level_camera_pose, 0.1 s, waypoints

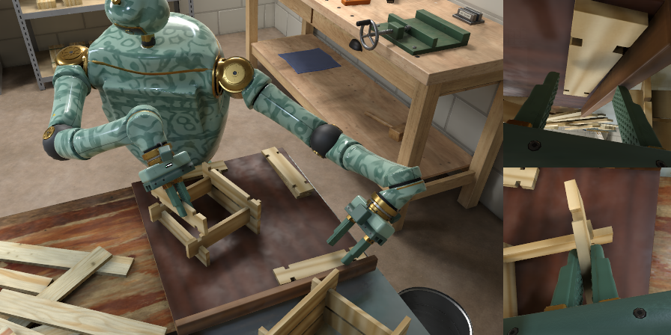R -147 720 773, 42 77 -48, -74 -1 -67, 10. L 203 803 728, -64 71 -29, 35 -7 -93, 56. Base. Camera 856, 0 61 79, 100 0 0
R463680443542577452426499433010 L551701432436571471535493407056 B500500500

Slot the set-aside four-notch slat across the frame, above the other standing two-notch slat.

R464681441543577452426500433000 L549707431435572476534501406057 B500500501
